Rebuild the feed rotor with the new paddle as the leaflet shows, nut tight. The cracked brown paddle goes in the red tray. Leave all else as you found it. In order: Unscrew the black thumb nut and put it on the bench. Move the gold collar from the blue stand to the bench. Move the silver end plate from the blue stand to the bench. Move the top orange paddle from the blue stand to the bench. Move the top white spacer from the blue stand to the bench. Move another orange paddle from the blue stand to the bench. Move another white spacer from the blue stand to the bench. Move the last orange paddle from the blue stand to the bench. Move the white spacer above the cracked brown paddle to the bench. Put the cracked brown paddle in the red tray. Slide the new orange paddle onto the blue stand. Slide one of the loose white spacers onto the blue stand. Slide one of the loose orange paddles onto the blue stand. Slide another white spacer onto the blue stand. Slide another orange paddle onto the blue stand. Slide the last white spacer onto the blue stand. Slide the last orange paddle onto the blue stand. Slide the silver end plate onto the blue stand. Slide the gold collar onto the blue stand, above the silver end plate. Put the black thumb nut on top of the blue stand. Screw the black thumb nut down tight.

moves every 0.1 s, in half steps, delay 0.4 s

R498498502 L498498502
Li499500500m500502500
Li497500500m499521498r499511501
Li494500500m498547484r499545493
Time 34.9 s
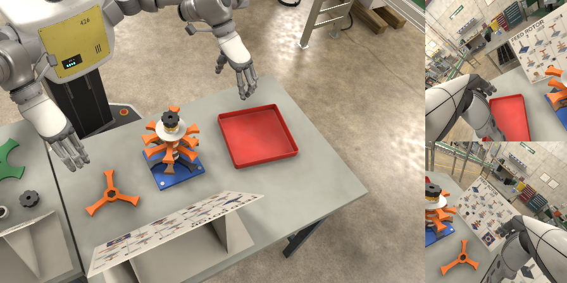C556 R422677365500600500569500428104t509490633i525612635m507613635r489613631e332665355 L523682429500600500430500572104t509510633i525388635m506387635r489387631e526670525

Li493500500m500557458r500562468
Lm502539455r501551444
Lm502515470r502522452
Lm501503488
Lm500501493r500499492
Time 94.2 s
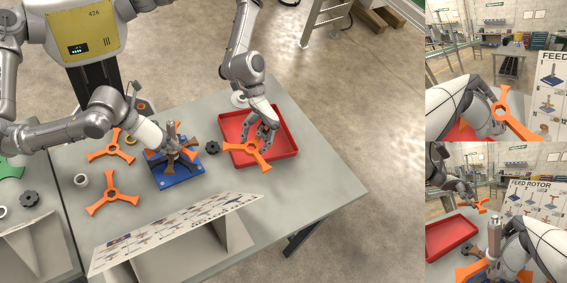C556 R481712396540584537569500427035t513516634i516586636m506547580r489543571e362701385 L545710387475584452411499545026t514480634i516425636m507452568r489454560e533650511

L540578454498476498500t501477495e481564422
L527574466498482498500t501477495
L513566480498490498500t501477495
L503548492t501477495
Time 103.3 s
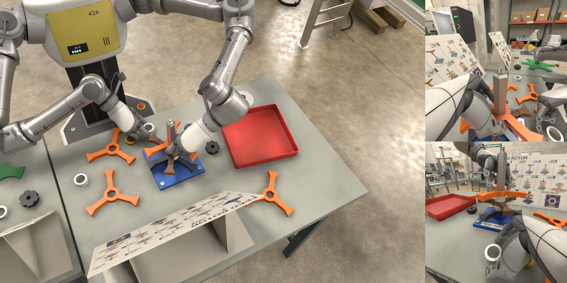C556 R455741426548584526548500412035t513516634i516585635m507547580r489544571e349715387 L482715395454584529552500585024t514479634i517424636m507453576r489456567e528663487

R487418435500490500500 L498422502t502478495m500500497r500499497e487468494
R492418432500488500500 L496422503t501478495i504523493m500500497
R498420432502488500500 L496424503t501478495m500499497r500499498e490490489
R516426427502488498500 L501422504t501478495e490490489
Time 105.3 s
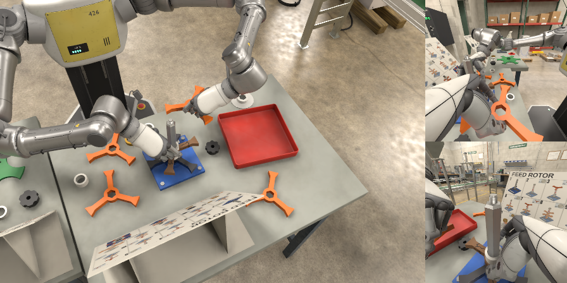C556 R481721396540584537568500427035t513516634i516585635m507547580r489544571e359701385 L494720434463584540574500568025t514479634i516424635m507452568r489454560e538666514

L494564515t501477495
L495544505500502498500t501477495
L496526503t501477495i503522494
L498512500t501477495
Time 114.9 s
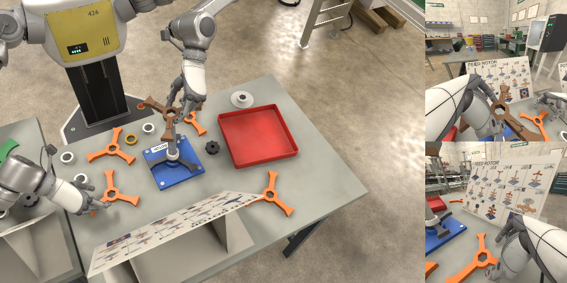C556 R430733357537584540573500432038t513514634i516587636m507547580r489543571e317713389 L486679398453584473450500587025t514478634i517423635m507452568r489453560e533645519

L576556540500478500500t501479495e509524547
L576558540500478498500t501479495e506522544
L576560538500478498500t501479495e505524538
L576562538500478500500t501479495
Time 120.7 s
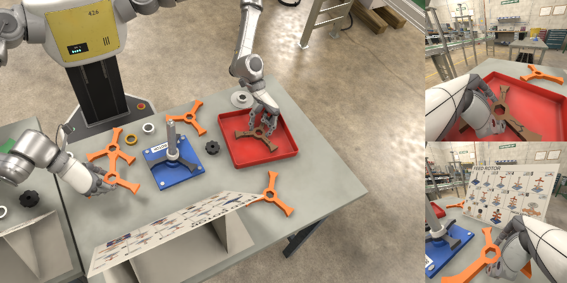C556 R439722371545584530555500417026t513518634i516572635m507548572r489544563e318703387 L556742430480584449407500537025t514478634i517423635m507452568r489453560e540671549

R520436554500536502500t501523495i504478493r500502499 Lt500480496
R524438553500534502500t501523495 Lt500480496
R526438551500534502500t501523495 Lt500480496
R527438549500536502500t501523495 Lt500479496
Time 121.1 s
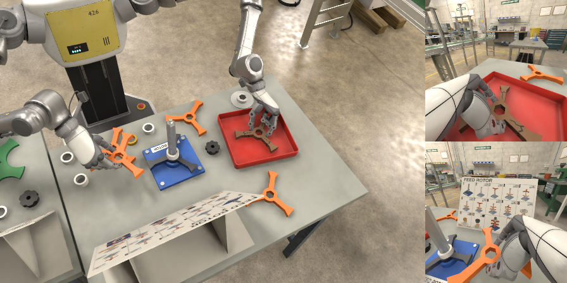C556 R443710381552584518534499406026t513518634i516572635m507548568r489545561e327693383 L556742430480584449407500537025t514479634i517423635m507452568r489453560e540671549

R531442546500536502500t501522495e600418508 Lt500479496
R534446542502536502500t501522495e591400517 Lt500479496
R537450533502536502500t501523495e585396526 Lt500479495
R542454526500536502500t501523495e584400536 Lt500479495
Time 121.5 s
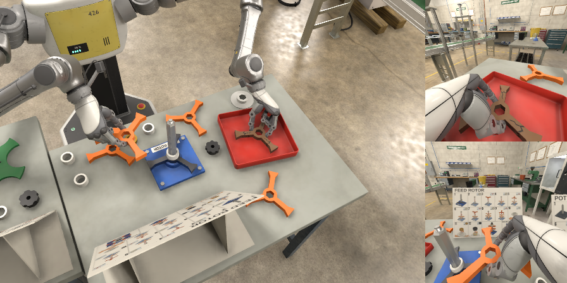C556 R449697391555583504508499400026t513518634i517572635m507549568r489547560e346680382 L556742430480584449407500537025t514479634i517423635m507452568r489453560e539671549

R552462513500536502500t501523495e585410544 Lt500480495
R561470499500536500500t501523495e582418551 Lt500480495
R567480488500534500500t501523495e583432555 Lt500480495
R571486486500532500500t501523495e583446559 Lt500479496
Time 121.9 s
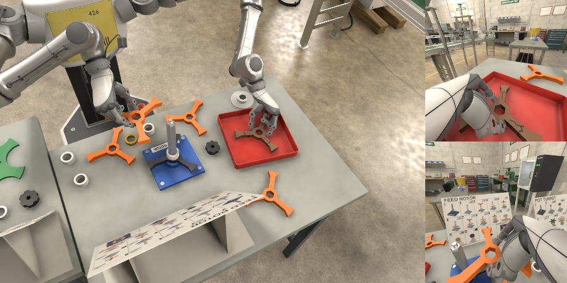C556 R457686398554584489480500402026t513518634i517572635m507549568r489547560e365659387 L556742430480584449407500537025t514478634i517423635m507452568r489453560e540671549

R560500495500522500500t501523496e570464553 Lt500480496
R542510508498512498500t501522496e550480537 Lt500480496
R519510507t501523495e525492519 Lt500479496
Rt501523495 Lt500479496
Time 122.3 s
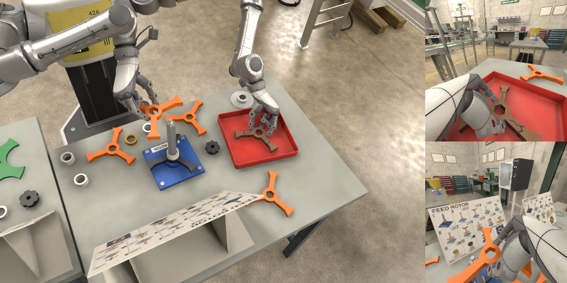C556 R473680396548584475452500412026t513518634i517572635m507549568r489547560e383643399 L556742430480584449407500537025t514479634i517423635m507452568r489453560e540671549

Rt501523495 Lt500479496
Rt501523495 Lt500479495
R498500500t501523495 Lt500480495
R495510497t501523495e500498502 Lt500480495
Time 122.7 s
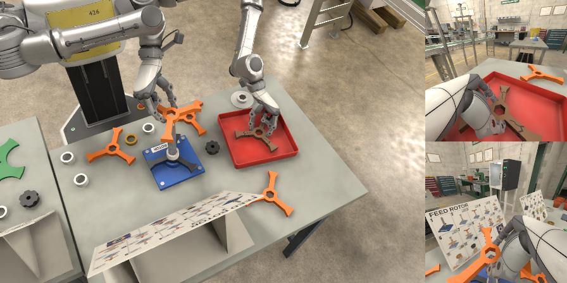C556 R479682397546584471448500415026t513518634i517572635m507549568r489547560e389640404 L556742430479584449407500537025t514479634i517423635m507452568r489453560e540671549

R491522495t501523495e496492503 Lt500480495
R493528497t501523495e497488505 Lt500479496
R496534499t501523495e503492506 Lt500480496
R496546501t501523495e508510499 Lt500480496
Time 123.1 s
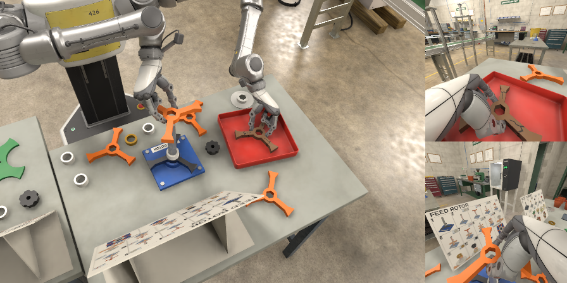C556 R479683397547584471448500415026t513518634i517572635m507549568r489547560e389639404 L556742430479584449407500537025t514479634i517423635m507452568r489453560e539671549

R496560501t501523495e511528492 Lt500480496
R498574500t501523495 Lt500479496
R498584500t501523495 Lt500479496
R498588500t501523496 Lt500479496
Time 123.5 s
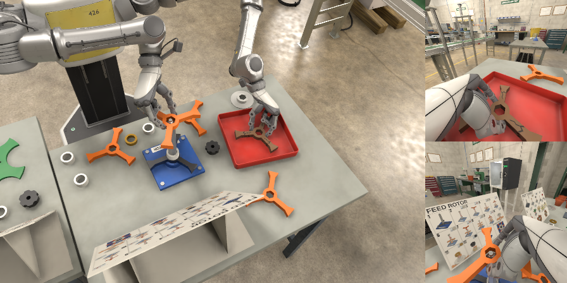C556 R478690396547583471448500415026t513518634i517572635m507549568r489547560e389638405 L556742430480584449407500537025t514479634i517423635m507452568r489453560e540671549

R496586501t501523495 Lt500479495
R498576500t501523495i503479493 Lt500479495
R498564500t501523495 Lt500479495
R498544500t501523496 Lt500479495
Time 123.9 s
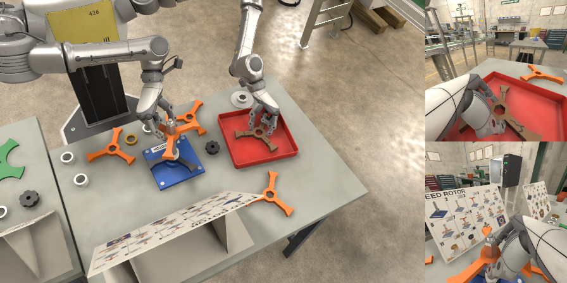C556 R478710396547584471448500415026t513518634i517572635m507549568r489547560e392647402 L556742430480584449407500537025t514479634i517423635m507452568r489453560e539671549

R498528500t501523496 Lt500480495
R496512501t501523496 Lt500479495
Rt501523496 Lt500479496
R498498500t501523496 Lt500479496
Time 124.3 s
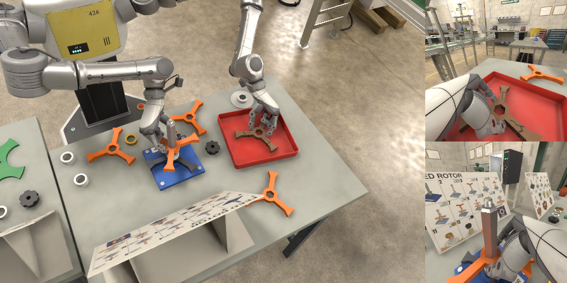C556 R478723396547584471448500415026t513518634i517572635m507549568r489547560e395655401 L556742430479584449407500537025t514479634i517423635m507452568r489453560e539671549

Rt500523496 Lt500479496
Rt500518497i501484496 L498500500t500484497i501516496
Rt500506499i500495499 Lt500495499i500505499
Rt500499500i501500500 L498498500t500501500i501500500
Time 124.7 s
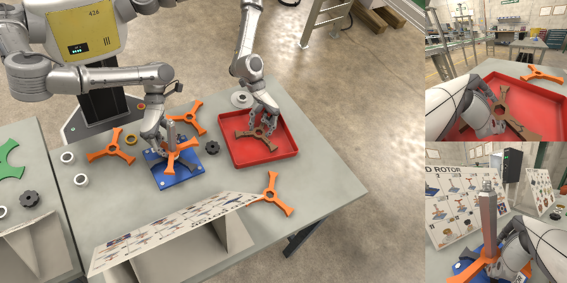C556 R478726396547584471448500415026t513518634i517572635m507549568r489547560e395656401 L556742430479584449407500537025t514479634i517423635m507452568r489453560e540671549

R496498501i501500500 Li501500500
Ri501500500 Lt500501500i501500500
Rt500499500i500501500 Lt500501500
Rt500498500i500503500 Lt499504500i500498500
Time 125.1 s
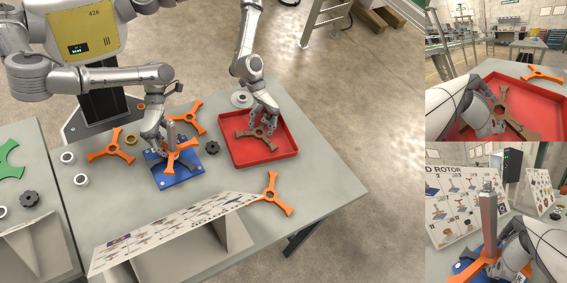C556 R478726396547584471448500415028t513517634i517573636m507549568r489547560e395656401 L556742430479584449407500537027t514479634i516422635m507452568r489453560e539671549

Rt499495500i500509500m500499504r500499503 Lt499508500i500493500m500501504r500501503
R496494503i499510500m500499506r500499505 L499494504t498510500i499491500m500501506r500503506
R485476508500498500500t500499500m499500506r500499506 L502476514t498509500i499494500m500500506r500503507
R467458513500496500500t500502500m499500506r500499506 L503456524502504498500t499503500i499498500m500500507r500502507
R441454511500488500500t501503500i500501500m500499506r500499505 L492446525505516493500t500498500m500500506
